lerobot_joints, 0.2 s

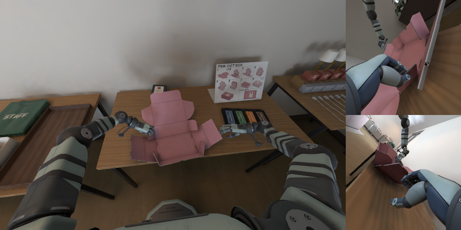R joints 68 60 59 50 -36 -73 -96, 479 -368 879, 14 49 -86, 23 83 51, 50, tips 12 8 104, 18 71 105, 3 70 105, -10 71 102. L joints 85 15 23 45 -47 -54 -94, 547 87 862, 11 -30 -95, 39 89 -24, 0, tips 15 -31 104, 17 -41 104, 5 -41 104, -10 -45 100. Torso joints 787. Base. Camera 131 -11 1517, 64 -7 -76, -11 -99 0
{"right_j1.pos": 68.1, "right_j2.pos": 60.3, "right_j3.pos": 59.0, "right_j4.pos": 50.5, "right_j5.pos": -36.0, "right_j6.pos": -73.2, "right_j7.pos": -96.0, "right_grip.pos": 62, "right_thumb_x.pos": 12.4, "right_thumb_y.pos": 7.8, "right_thumb_z.pos": 104.2, "right_index_x.pos": 17.6, "right_index_y.pos": 71.0, "right_index_z.pos": 105.4, "right_middle_x.pos": 3.4, "right_middle_y.pos": 70.3, "right_middle_z.pos": 105.2, "right_ring_x.pos": -10.2, "right_ring_y.pos": 71.2, "right_ring_z.pos": 102.4, "left_j1.pos": 85.1, "left_j2.pos": 15.1, "left_j3.pos": 22.5, "left_j4.pos": 45.4, "left_j5.pos": -47.1, "left_j6.pos": -54.0, "left_j7.pos": -93.8, "left_grip.pos": 0, "left_thumb_x.pos": 14.6, "left_thumb_y.pos": -30.7, "left_thumb_z.pos": 103.6, "left_index_x.pos": 17.3, "left_index_y.pos": -41.0, "left_index_z.pos": 103.8, "left_middle_x.pos": 5.4, "left_middle_y.pos": -40.6, "left_middle_z.pos": 103.9, "left_ring_x.pos": -10.2, "left_ring_y.pos": -45.1, "left_ring_z.pos": 100.2, "t1.pos": 787.4, "forward.pos": 0.0, "left.pos": 0.0, "turn_left.pos": 0.0}

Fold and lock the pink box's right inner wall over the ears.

{"right_j1.pos": 68.0, "right_j2.pos": 60.2, "right_j3.pos": 59.1, "right_j4.pos": 50.3, "right_j5.pos": -36.0, "right_j6.pos": -73.2, "right_j7.pos": -96.0, "right_grip.pos": 63, "right_thumb_x.pos": 12.5, "right_thumb_y.pos": 7.9, "right_thumb_z.pos": 104.2, "right_index_x.pos": 17.6, "right_index_y.pos": 71.0, "right_index_z.pos": 105.4, "right_middle_x.pos": 3.4, "right_middle_y.pos": 70.2, "right_middle_z.pos": 105.2, "right_ring_x.pos": -10.2, "right_ring_y.pos": 71.4, "right_ring_z.pos": 102.4, "left_j1.pos": 89.6, "left_j2.pos": 14.2, "left_j3.pos": 14.6, "left_j4.pos": 52.9, "left_j5.pos": -49.3, "left_j6.pos": -44.0, "left_j7.pos": -98.2, "left_grip.pos": 0, "left_thumb_x.pos": 15.7, "left_thumb_y.pos": -58.8, "left_thumb_z.pos": 89.4, "left_index_x.pos": 16.2, "left_index_y.pos": -25.6, "left_index_z.pos": 95.3, "left_middle_x.pos": 4.0, "left_middle_y.pos": -32.1, "left_middle_z.pos": 98.7, "left_ring_x.pos": -10.2, "left_ring_y.pos": -45.8, "left_ring_z.pos": 100.5, "t1.pos": 787.3, "forward.pos": 0.1, "left.pos": -0.1, "turn_left.pos": 0.0}
